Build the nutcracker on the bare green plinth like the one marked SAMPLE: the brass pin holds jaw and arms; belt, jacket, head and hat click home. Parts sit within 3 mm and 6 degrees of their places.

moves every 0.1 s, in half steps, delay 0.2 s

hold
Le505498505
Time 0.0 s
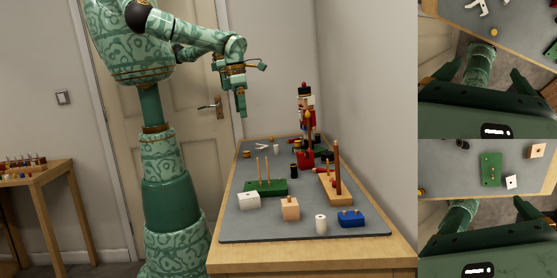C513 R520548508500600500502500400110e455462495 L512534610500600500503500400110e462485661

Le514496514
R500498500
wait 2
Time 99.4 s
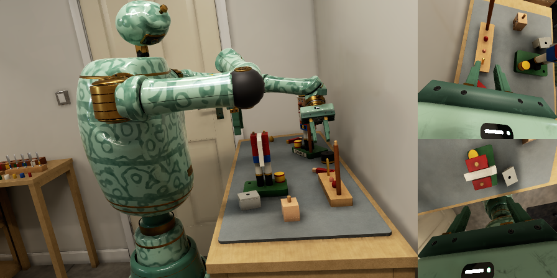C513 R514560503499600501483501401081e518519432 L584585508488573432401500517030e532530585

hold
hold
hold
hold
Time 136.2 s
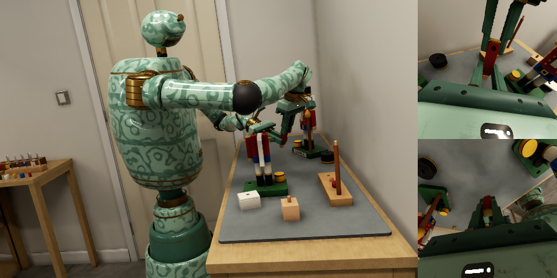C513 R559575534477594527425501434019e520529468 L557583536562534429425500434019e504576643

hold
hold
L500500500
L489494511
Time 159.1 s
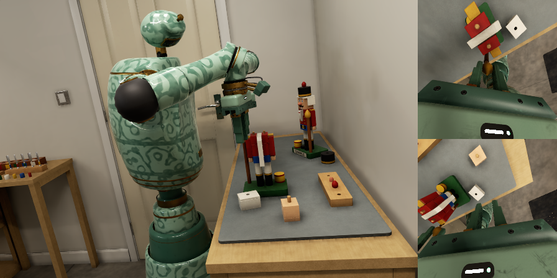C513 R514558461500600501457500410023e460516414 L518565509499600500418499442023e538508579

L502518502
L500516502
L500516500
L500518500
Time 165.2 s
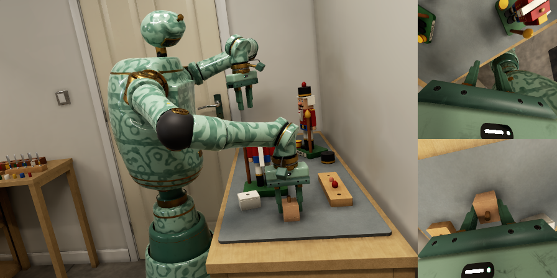C513 R540610452500600501400500509041e477535422 L527549540500600500418499442034e542495611

R499410506500472500500
R496390513500456500500
R494380527500442500500
R491382541500434500500
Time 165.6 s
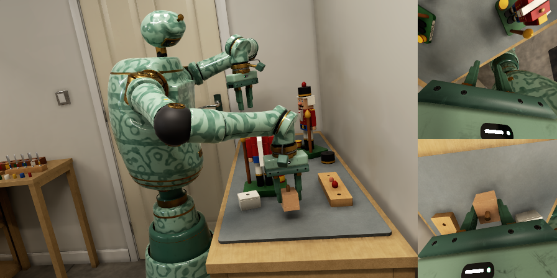C513 R540596453500600501400500494041e476529420 L527549540500600500418499442034e542495611

R489392556498428502500
R487400568498426502500
R485408581500426502500
R484418589500426502500
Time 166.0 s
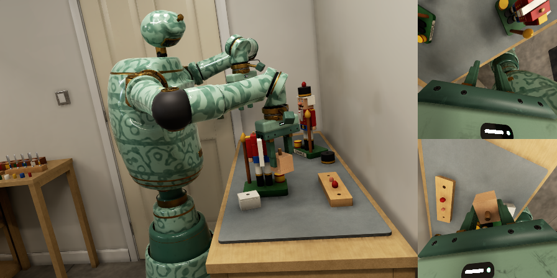C513 R538573463500600500415500448041e480521421 L527549540500600500418499442034e542495611

R481428599500428500500
R478438608500432500500
R477454612500440502500
R478474606500452502500
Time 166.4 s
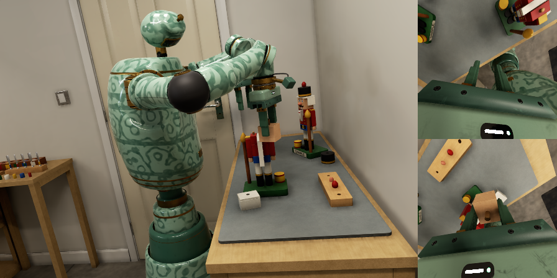C513 R535556482500600500453500412041e492513427 L527549540500600500418499442034e542495611

R484502575502470500500
R491524540502484500500e523526519
R496522515
hold
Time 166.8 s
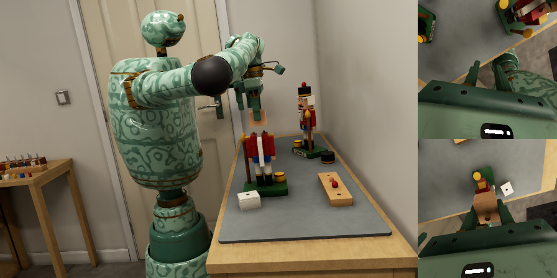C513 R531553500500600500481500402041e502512436 L527549540500600500418499442034e542495611

R500500500
hold
hold
R500504498
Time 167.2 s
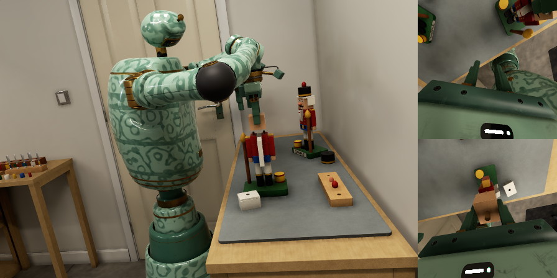C513 R531555501500600501482501402041e502514436 L527549540500600500418499442034e542495611

R500510498
R500514498
R500514500
R498514500
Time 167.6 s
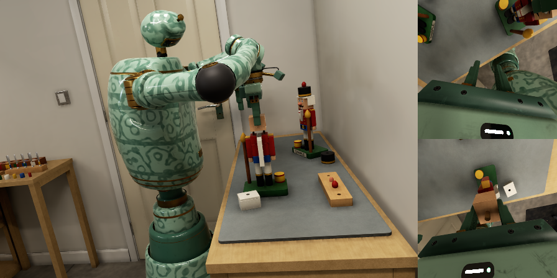C513 R531557501499600501482501402041e502515436 L527549540500600500418499442034e542495611

R498516500
R500518500500500502500
R500522498
R500524498
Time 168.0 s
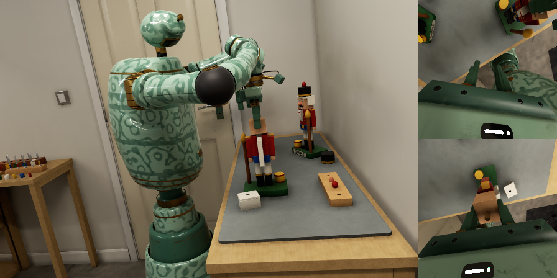C513 R531559501500600501482501402041e502516436 L526549540500600499418499442034e542495611

R498522498500500502500
hold
hold
R500514498
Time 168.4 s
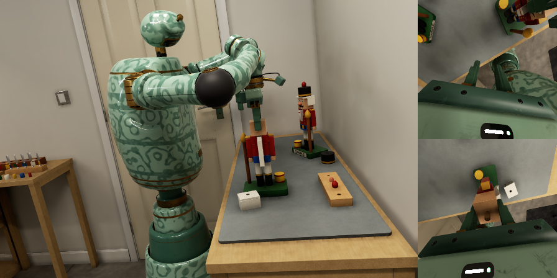C513 R531560501499600501482501402041e501517435 L526549540500600499418499442034e542495611

R500508498
R498500500498500500500
R498496500
R500494500
